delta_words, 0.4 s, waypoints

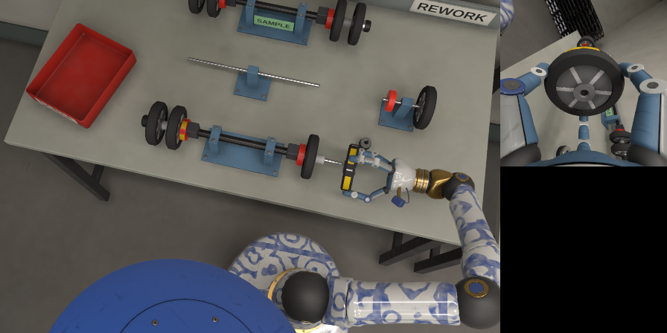R 259 1151 362, -96 13 23, 15 -48 87, 111, tips 0 -62 147, 55 32 147, -56 33 147. Base. Camera 1293, 0 95 30, 100 0 0

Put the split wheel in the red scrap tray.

R left 100 up 83 near 4 tipnear 8 cw 4 tipright 23 close 14t500553487i436462472m564462474
